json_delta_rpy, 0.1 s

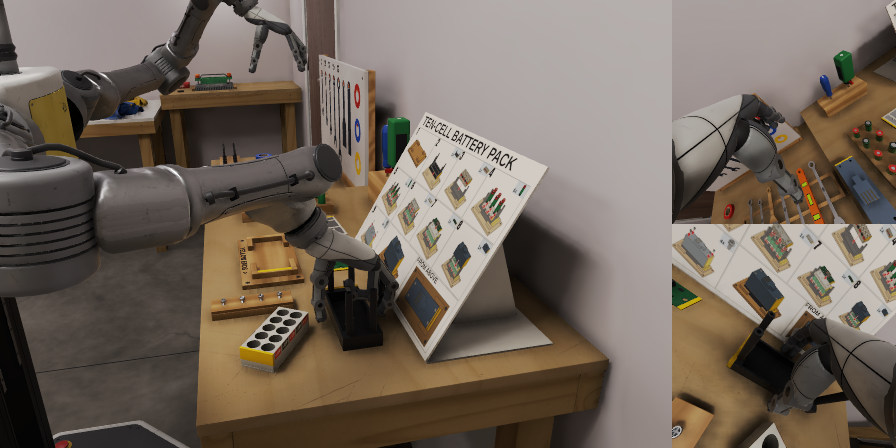R 580 -325 24, 0 0 -100, 100 0 0, 76, tips 11 5 134, 26 97 135, 7 97 135, -11 43 72. L 560 367 326, 0 0 -100, -100 0 0, 104, tips 9 10 133, 25 -112 135, 6 -113 135, -11 -113 131. Base. Camera 419 -1038 448, 18 91 -36, 98 -21 -2

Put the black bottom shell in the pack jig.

{}
